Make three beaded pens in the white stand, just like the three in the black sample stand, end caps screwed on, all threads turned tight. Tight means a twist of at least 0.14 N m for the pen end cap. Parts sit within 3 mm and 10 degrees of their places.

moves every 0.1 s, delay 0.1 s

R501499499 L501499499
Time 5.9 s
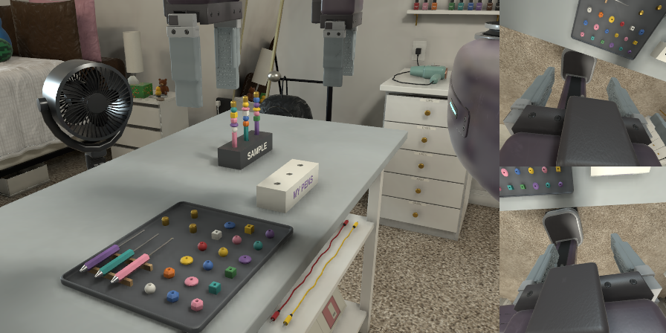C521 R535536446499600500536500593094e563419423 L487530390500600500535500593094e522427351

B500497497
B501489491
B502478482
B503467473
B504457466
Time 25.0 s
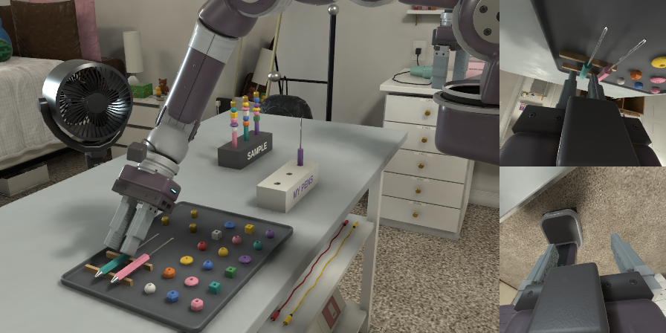C521 R614555527500600501573500569094e631438494 L445599417462574444588510453023e505500433

L500508499
L501504499
L501501499
hold
L501499500500500501477
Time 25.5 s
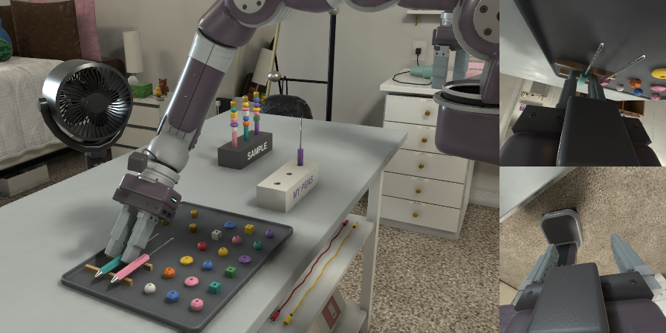C521 R614555527500600501573500569094e631438494 L445602416462574445588510453023e504502433

hold
hold
hold
L501497500
L502488501
L505479504502500499500
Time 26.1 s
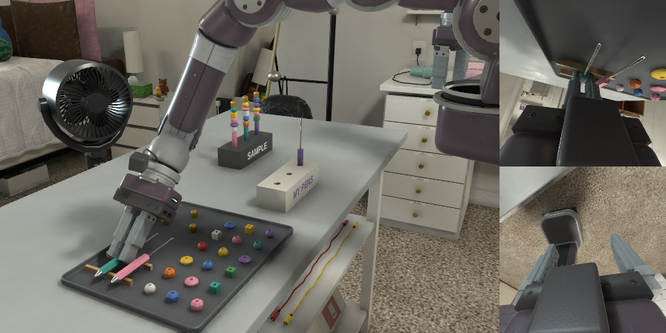C521 R614555527500600501573500569094e631438494 L445601417461574445587510453012e504502433

L514478512508500496500
L523482521513500493500
L527483525515500491500
L529484527516499490500
L529484527517499490500
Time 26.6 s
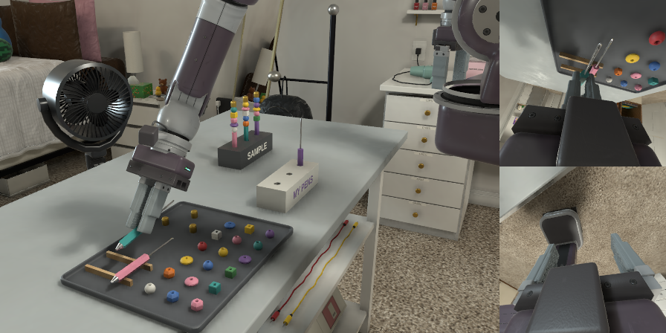C521 R615555527500600501573500569094e631438494 L455590426469586460588511454012e510482433

L529484528517500490500
L529484528517500490500
L530486528517500490500
L530488529517500490500
L531490530517499490500
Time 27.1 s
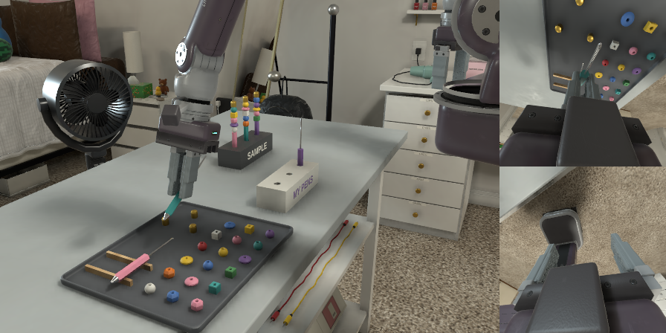C521 R615555527500600501573500569094e631438494 L471582442485598488590509457012e515467431

L530492530518499491500
L531494530518500491500
L531496531517500491500
L532498531517500490500
L532499531518500490500e500502501
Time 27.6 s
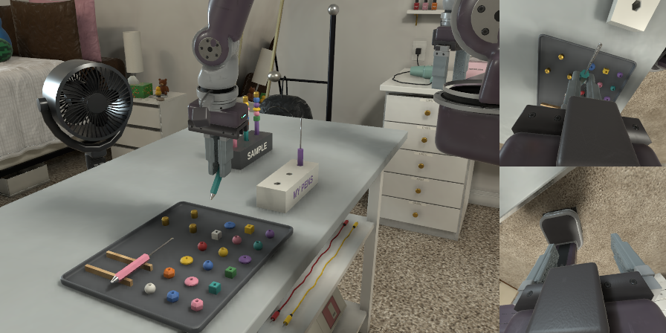C521 R615555527500600501573500569094e631438494 L487580458501598518591506460012e519463431

L531499532518500491500e500504503
L531499531518500492500e500506504
L531498530518500491500
L530497530517500491500
L530497530517500491500
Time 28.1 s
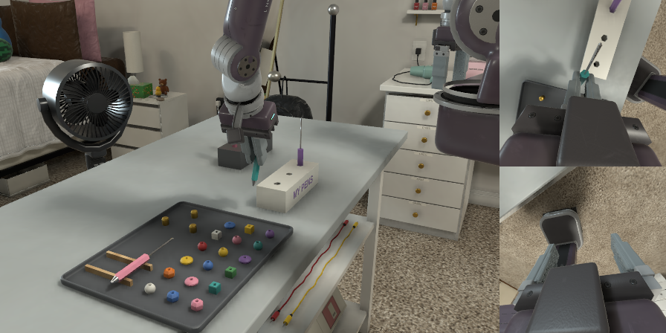C521 R615555527500600501573500569094e631438494 L505579475517586547592503461012e519467434

L529497529517500492500
L526497526515499493500
L520498519512499494500
L513499511508500496500
L507499505
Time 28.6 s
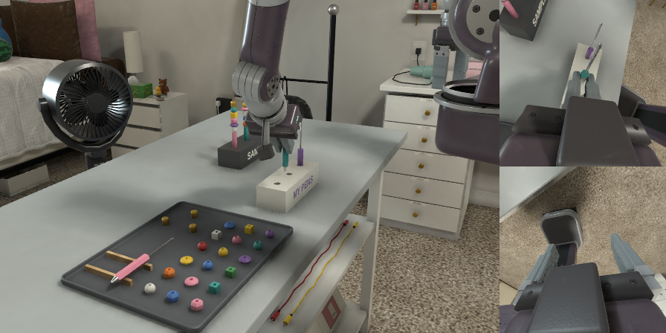C521 R615555527500600501573500569094e631438494 L518579488527569567592500462012e520473438

hold
hold
hold
L500500500
L500503500
L501504500501500500500
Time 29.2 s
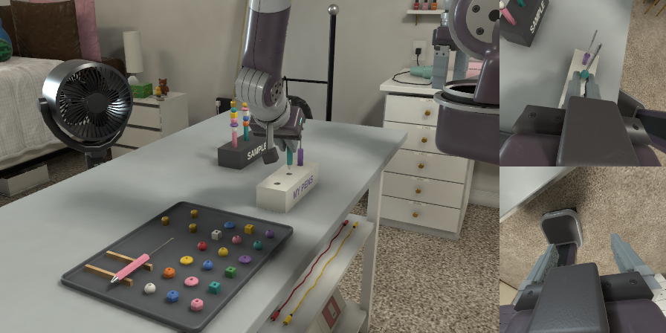C521 R615555527500600501573500569094e631438494 L519579489528568568592500462012e520474438

L501504499
L501505499
L501505499500499500500
L500504499
L500504499
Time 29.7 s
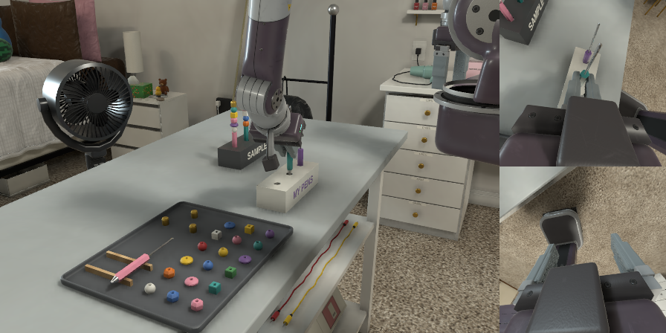C521 R615555527500600501573500569094e631438494 L519582489528567569593500462012e519477438

L501505500
L501505500
L501505499
L500504499
L500504499
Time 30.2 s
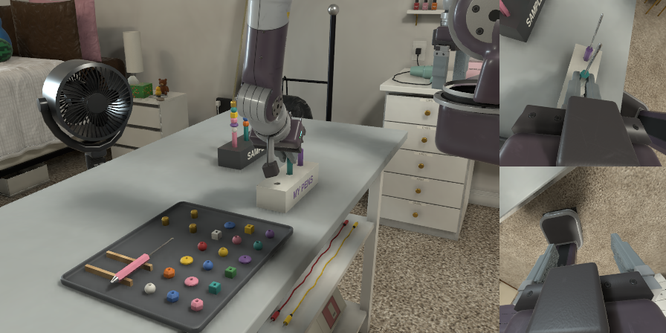C521 R615555527500600501573500569094e631438494 L519585489528567569593500462012e518480439

L501504500
L501504500
L501505499
L501505499
L501504500
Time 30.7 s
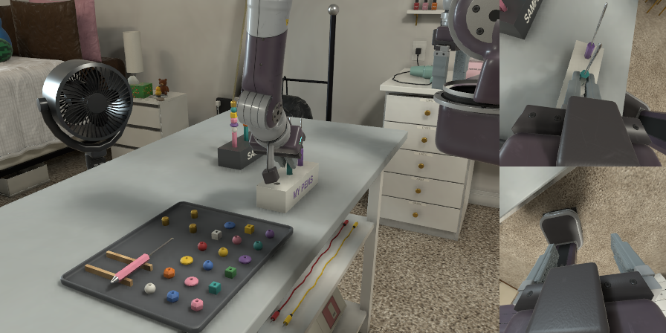C521 R615555527500600501573500569094e631438494 L519588489528567569593500462012e517483439

L501504500
L501505499
L501505499
L501505500
L501503500
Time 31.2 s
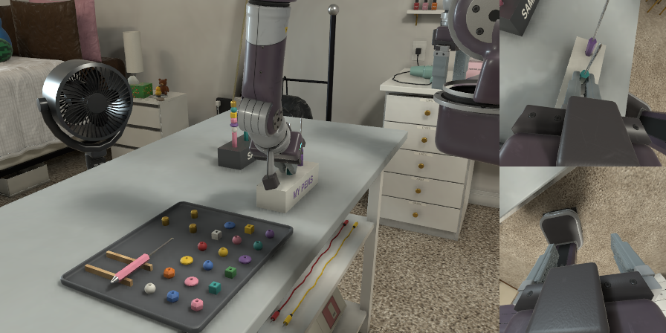C521 R615555527500600501573500569094e631438494 L519591489528567569593500462012e516485440

hold
hold
L501499500500500500511
hold
hold
L500499499
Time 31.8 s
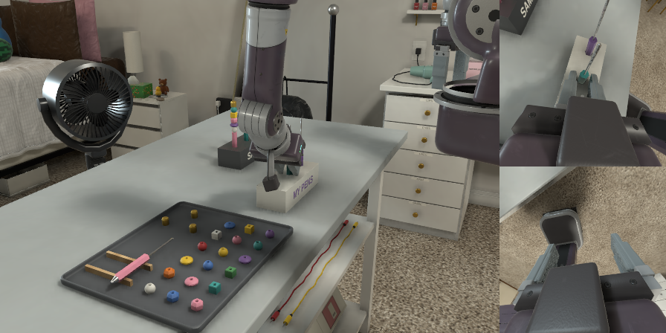C521 R615555527500600501573500569094e631438494 L519592489528567569593500462023e516486440

L499499497
L496495489
L492490480499500500500
L485492474494500503500
L480496472488501506500
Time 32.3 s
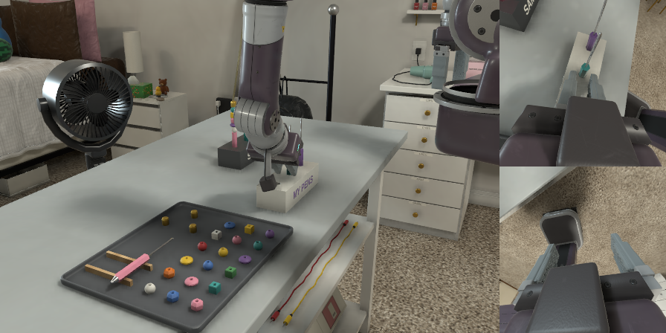C521 R615555527500600501573500569094e631438494 L516589483527569568593500463023e515482435

L477498472485501508500
L475499471483500509500
L475499471483500509500
L475499471483500509500
L474498471483500509500
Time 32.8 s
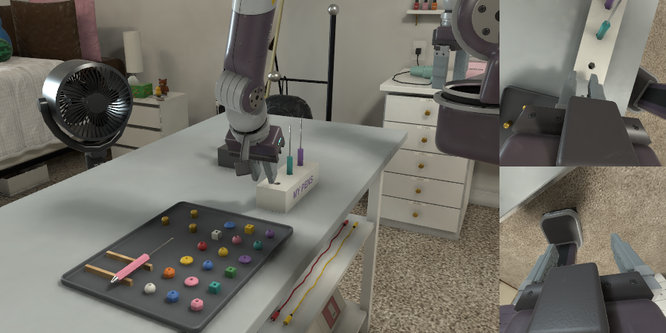C521 R615555527500600501573500569094e631438494 L503589468515588545592504461023e515472431

L474498470482500509500
L474498470482500509500
L474498471483500509500
L475499471483500509500
L475500470483500509500
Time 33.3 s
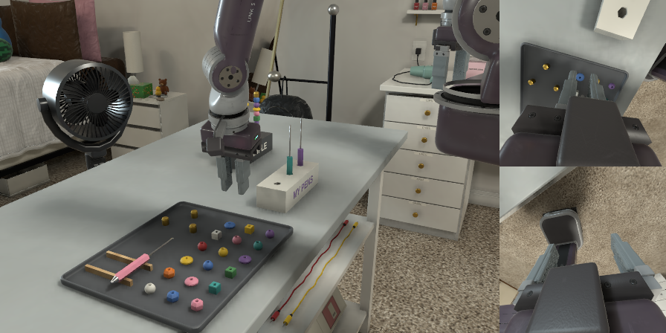C521 R615555527500600501573500569094e631438494 L489588454502598519591506460023e515468430

L474501470483500510500
L474501471482500510500
L474501471482500510500
L473502471482500510500
L473503471483500510500
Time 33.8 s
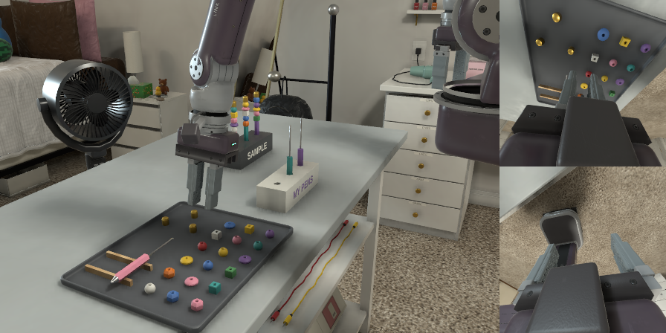C521 R615555527500600501573500569094e631438494 L474589436484598485590508457023e512472431

L473504471483500510500
L474504471483500510500
L475504473483500510500
L476504474483500510500
L478504476485500509500
